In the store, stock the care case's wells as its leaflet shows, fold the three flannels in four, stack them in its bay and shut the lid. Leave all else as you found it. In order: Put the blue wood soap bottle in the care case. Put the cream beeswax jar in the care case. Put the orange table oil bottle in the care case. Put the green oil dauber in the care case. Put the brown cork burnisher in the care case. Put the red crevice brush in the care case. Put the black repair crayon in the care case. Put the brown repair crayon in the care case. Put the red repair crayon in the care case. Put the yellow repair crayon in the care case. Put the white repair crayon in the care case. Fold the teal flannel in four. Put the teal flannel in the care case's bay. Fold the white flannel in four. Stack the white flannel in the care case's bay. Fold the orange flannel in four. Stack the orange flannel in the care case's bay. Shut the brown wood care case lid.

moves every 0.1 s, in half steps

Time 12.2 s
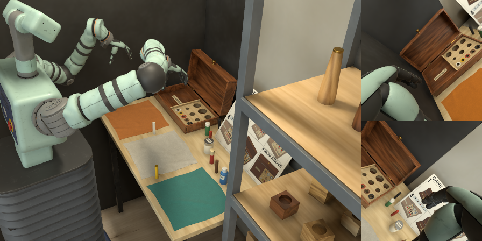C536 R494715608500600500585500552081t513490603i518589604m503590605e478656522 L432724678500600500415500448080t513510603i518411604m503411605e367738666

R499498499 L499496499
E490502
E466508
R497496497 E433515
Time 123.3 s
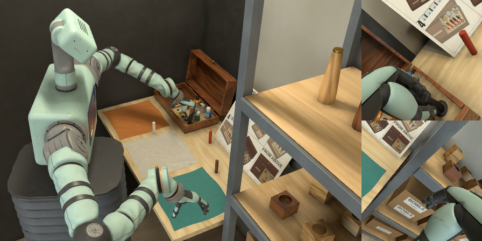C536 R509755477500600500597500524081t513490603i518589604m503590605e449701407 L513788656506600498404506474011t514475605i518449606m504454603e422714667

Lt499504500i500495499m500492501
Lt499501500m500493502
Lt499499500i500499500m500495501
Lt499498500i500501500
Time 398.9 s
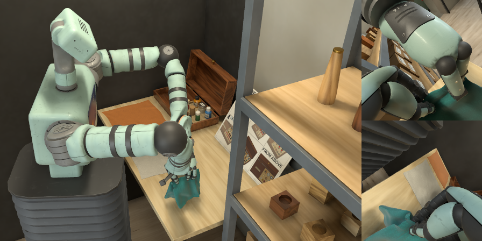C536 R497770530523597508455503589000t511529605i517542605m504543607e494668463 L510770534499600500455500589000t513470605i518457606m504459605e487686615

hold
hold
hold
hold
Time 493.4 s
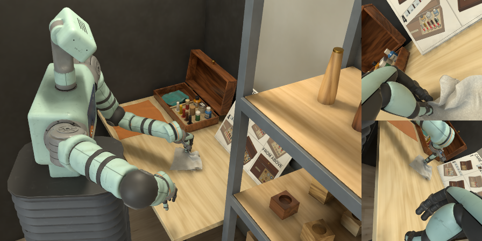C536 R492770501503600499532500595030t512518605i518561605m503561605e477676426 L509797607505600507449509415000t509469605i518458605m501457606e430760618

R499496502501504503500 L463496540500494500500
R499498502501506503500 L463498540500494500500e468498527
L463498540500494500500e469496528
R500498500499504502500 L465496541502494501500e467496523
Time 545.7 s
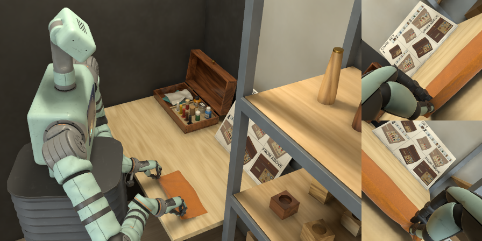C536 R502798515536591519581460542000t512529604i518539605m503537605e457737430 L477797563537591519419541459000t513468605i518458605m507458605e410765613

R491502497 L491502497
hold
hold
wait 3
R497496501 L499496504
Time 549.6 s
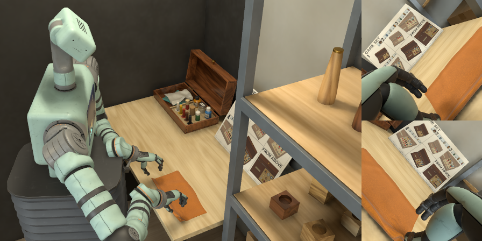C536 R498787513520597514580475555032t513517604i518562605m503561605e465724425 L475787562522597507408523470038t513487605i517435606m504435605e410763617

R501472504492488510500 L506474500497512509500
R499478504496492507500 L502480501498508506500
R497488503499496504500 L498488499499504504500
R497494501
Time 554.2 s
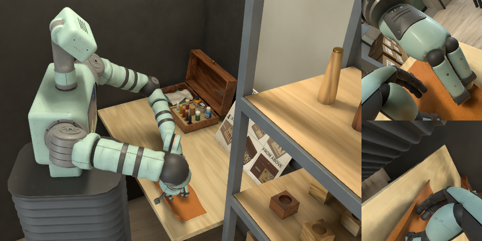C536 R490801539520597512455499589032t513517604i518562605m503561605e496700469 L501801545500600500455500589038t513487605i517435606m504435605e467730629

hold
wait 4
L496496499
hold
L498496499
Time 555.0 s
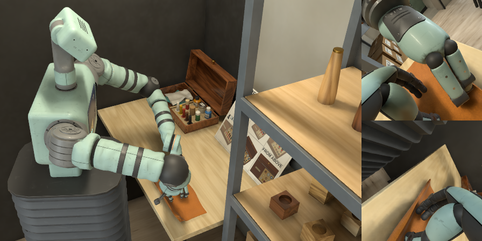C536 R490801539520597512455499589032t513517604i518562605m503561605e496701469 L501801545500600500455500589038t513487605i517435606m504435605e467730629

hold
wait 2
R498498499 L498500499
R498500499 L498502499
R500502500 L498504499
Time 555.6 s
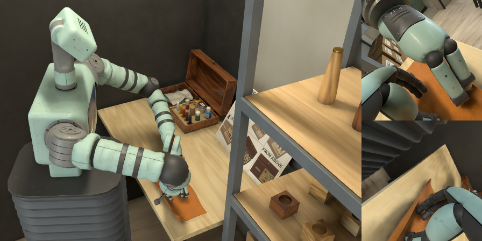C536 R490801539521597512455499589032t513517604i518562605m503561605e496701469 L501801545500600500455500589038t513487605i517435606m504435605e467730629

R499502502 L498504499
R497502501 L498502499
R498502499 L498500499
R500502500 L498502499t500499500
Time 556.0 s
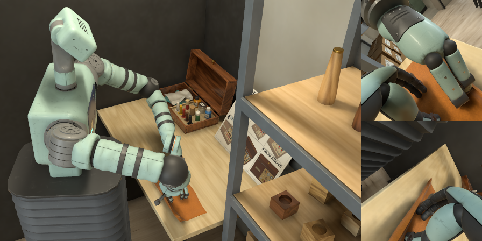C536 R491802539520597512455499589032t513517604i518561605m503561605e496702469 L501802545500600500455500589038t513487605i517436606m504436605e466731629

R500502500
hold
Lt500499500
Li501500500
hold
Rt500503500i500498500m500498500 Lt500496500i501503500m500502501
Rt500505500i500496500m500496500 L498502499t500494500i500505500m500505500
Li500506500
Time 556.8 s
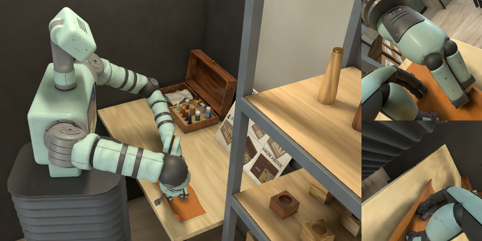C536 R490802539520597512455498589027t512519604i518560605m503559605e496702469 L501802544500600500455500589033t513484605i518438606m504438605e466731629

R501504498t500504500m500496500 Lt500495500i500506500m500505500
Rt500504500i500496500m500496500 Lt500495500i500506500m500505500
Rm500496500 Lt500495500i500506500m500505500
R501502498t501504500i500496500m500496500 Lt500495500i500506500m500505500
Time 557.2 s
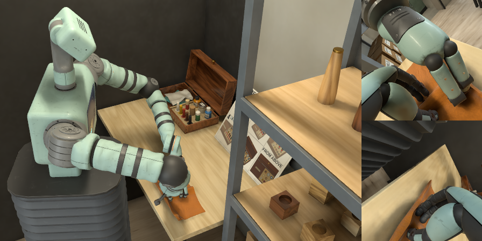C536 R490802539520597512455498589020t512523604i517557605m504554605e495702469 L501802544500600500455500589024t512481605i518444606m504444605e466731628

Rt501504500i500496500m500496500 Lt500494500i500507500m500505500
Ri500496500m500496500 Lt500494500i500507500m500505500
R501504498t500504500i500496500m500496500 Lt500494500i500507500m500505500
Rt500504500i500495500m500495500 Lt500493499i500508499m500505500
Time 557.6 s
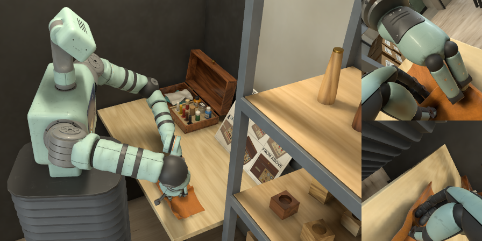C536 R490802539520597512455498589013t513527604i517554605m504550605e495702469 L501802544500600500455500589012t512476605i518451606m504450605e467731628

Rt500504500i500497500m500495500 Lt500493499i500508499m500505500
R501502496t500505500i501501500m500495500 Lt500493500i500508499m500505500
Rt500505500m500495500 Li500506499m500505500
R501504498t500505500m500494500 Lt500499500i500502499m500506500
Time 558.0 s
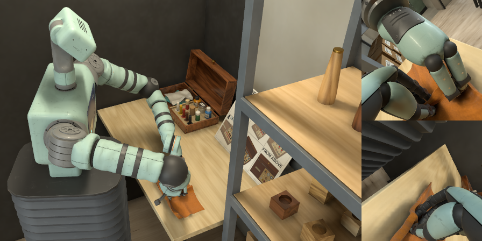C536 R491802539520597512455498589006t512531605i518553605m503546606e496702469 L501802544500600500455500589006t512473606i519455606m504454606e467731628

Rt500505500m500493499 Lm500506499
Rt501506500m500498499 L497502501i499501499m500507499
Rt501507499 Lt501488497i499508497m500503498
Rt501508499 L499504502t502477493i498514495m500505497
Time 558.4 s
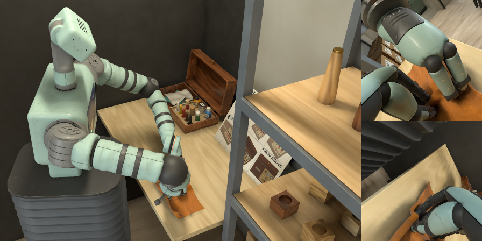C536 R491802539520597512455498589003t512534605i518554605m503547607e496702469 L501802544500600500455500589004t512475606i518458605m504458605e467731628

Rt502508498i500498500m501494498 Lt504468487i498519491m500507495
Rt503517493i499491498m501490496 Lt504467485i497519490
Rt504525487i499485495m501486494 Lm501507496
Rt504528485i499484494m501485493 L499502502t503469486
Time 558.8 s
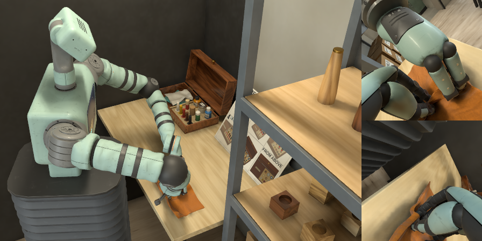C536 R491802539520597512455498589000t512536605i517551605m503546607e496702469 L501802544500600500455500589000t514471605i518458606m504459604e467731628

hold
L498502499t502470486
Ri500486494
R499504497t505528486 L498504499
hold
Lm498506497
hold
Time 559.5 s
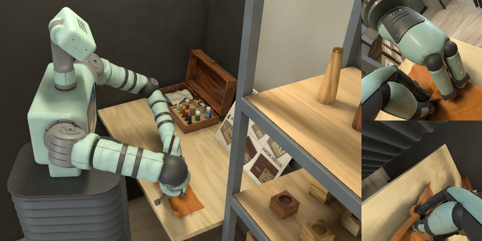C536 R491802539521597512455498589000t511536605i517550604m501546607e495702469 L501802545500600500455500589000t514471605i518458606m506459604e466731628

hold
hold
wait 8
R499498497 L498496499
R499490497 L498486499
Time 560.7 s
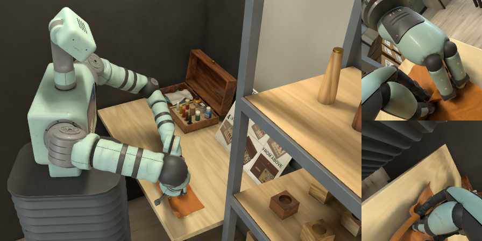C536 R491802539521597512455498589000t511536605i517550604m501546607e496702469 L501802544500600500455500589000t514471605i518458606m504459604e467731629

R499478497 L500476500m500507496
R496468499 L497468501
R496466499 L497466501
R496468499 L498468499
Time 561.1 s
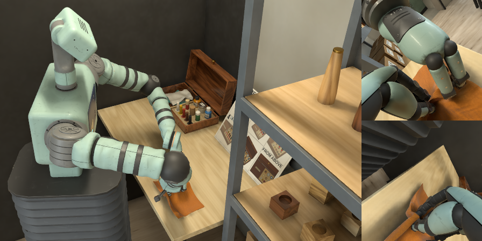C536 R491796539521597512455499589000t511536605i517550604m501547608e496697468 L501796545500600500455500589000t514470605i518458606m505459604e467728630

R498476499 L498474499
R498484499 L500482500
R498490499 L500490500
hold
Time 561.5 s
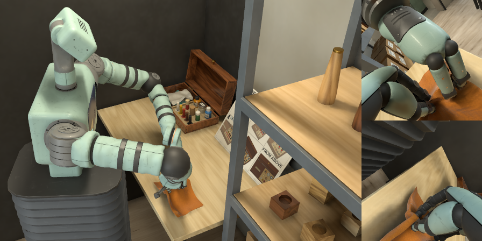C536 R491793539521597512455499589000t511536605i517550604m501547608e497693468 L501793545500600500455500589000t514470605i518458606m505459604e468726631

hold
R498486499503500499500 L497486501
R496474501 L497472501
R496464501 L497462501
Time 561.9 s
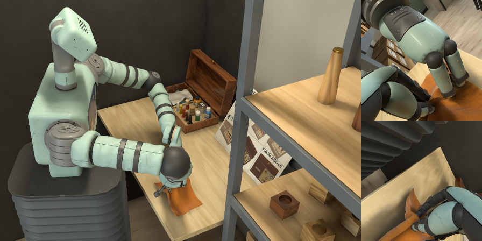C536 R490790539521597513455498589000t511536605i517550604m501547608e497692467 L501790545500600500455500589000t514470605i518458606m505459604e469725632

R496458501 L497456501
R494454504 L496454507
R493452508 L494452511
R491454514 L493452515
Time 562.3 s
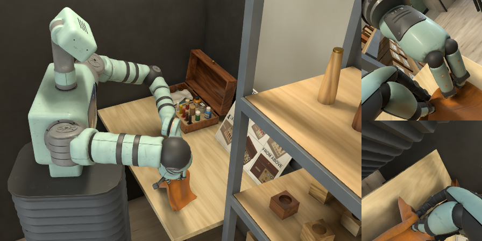C536 R490780540521597513455498589000t511536605i517550604m501547608e497683467 L501780546500600500455500589000t514470605i518458606m505459604e470719635

R487456519 L490454518
R483460524 L485458525
R481464530 L483464532
R480472535 L481472536
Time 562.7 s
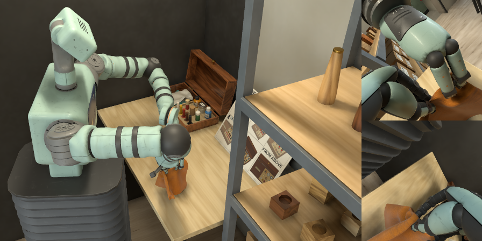C536 R487772546521597513455498589000t511536605i517550604m501547608e497675472 L498772551500600500455500589000t514470605i518458606m505459604e468713641

R478482539 L478480539
R476490540 L477488543
R475494542 L477494543
R475494542 L477496543
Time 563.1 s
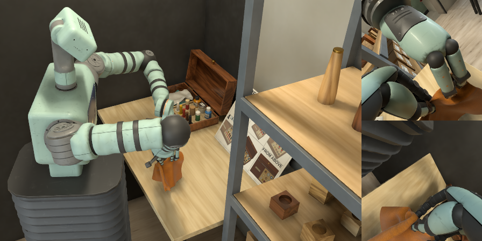C536 R482769555521597513455498589000t511536605i517550604m501547608e497674480 L493769561500600500455500589000t514470605i518458606m505459604e462708649

R476496540 L477494543
R475496542 L477494543
R476496540 L477496543
R479496537 L478496539
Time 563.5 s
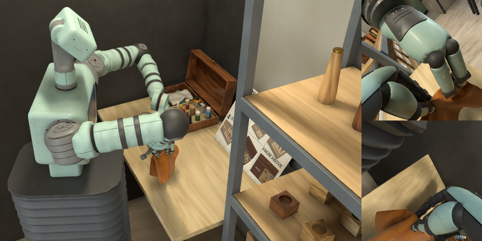C536 R478769564521597513455498589000t511536605i517550604m501547608e496675489 L489769570500600500455500589000t514470605i518458606m505459604e454704657

R481496531 L483496532
R485496525 L485496525
R488496517 L490496518
L493496508
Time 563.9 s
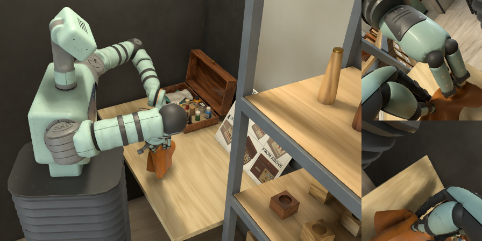C536 R475768571521597513455498589000t511536605i517550604m501547608e495675495 L486768576500600500455500589000t514470605i518458606m505459604e449701661

R496498501
hold
hold
hold
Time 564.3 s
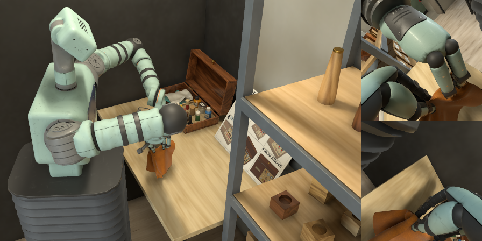C536 R474768571521597513455498589000t511536605i517550604m501547608e495676495 L485768577500600500455500589000t514470605i518458606m505459604e448700661

hold
hold
hold
hold
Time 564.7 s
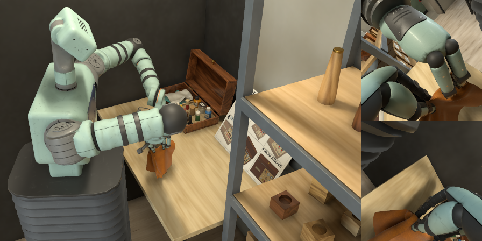C536 R474769571521597513455498589000t511536605i517550604m501547608e495676495 L485768577500600500455500589000t514470605i518458606m505459604e448700661

R499506496 L501506498
R499516496 L501514496
R500522494 L502520494
R502524488 L503524491502498501500
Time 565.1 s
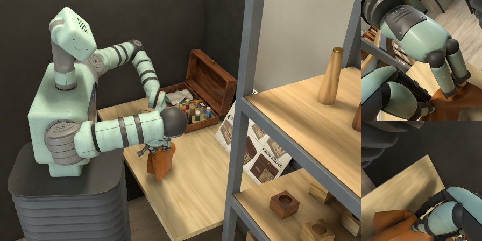C536 R475772571521597513455498589000t511536605i517550604m501547608e495679495 L486772576500600500455500589000t514470605i518458606m505459604e449703660

R507520479 L506520481
R512512472 L511512474500500500500
R513506468 L513504468
R512500466 L513498467
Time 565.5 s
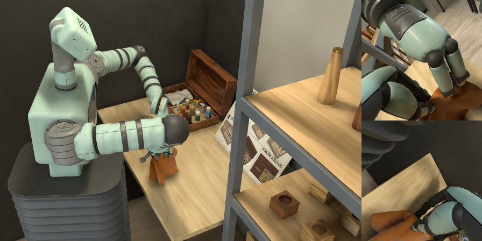C536 R477775566521597513455498589000t511536605i517550604m501547608e496682490 L488775571499600500454500589000t514470605i518458606m505459604e453708656

R512498466 L515498467
R514498467 L515496467
R514500467 L515496469
R514500467 L514498467
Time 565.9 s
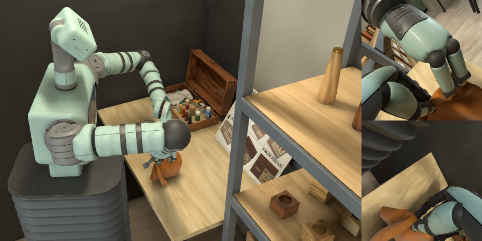C536 R481776559521597513455498589000t511536605i517550604m501547608e497682483 L492776564499600500454499589000t514470605i518458606m505459604e458711651

R514502467 L515500467
R514504467 L515502469
R513506468 L513506468
R511508468 L513508468
